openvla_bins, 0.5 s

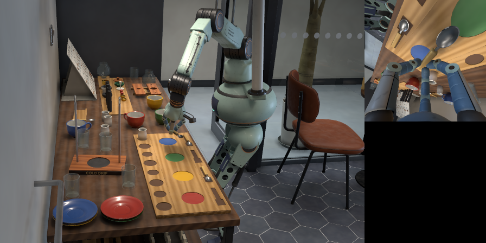R -47 36 1904, -16 72 67, -90 18 -40, 9, tips 0 -17 147, 9 6 144, -9 6 144. Base. Camera 834, 5 -93 -37

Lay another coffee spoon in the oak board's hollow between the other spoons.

192 175 104 130 172 145 0 128 128 128 128 128 129 128 128 128 128 128 128
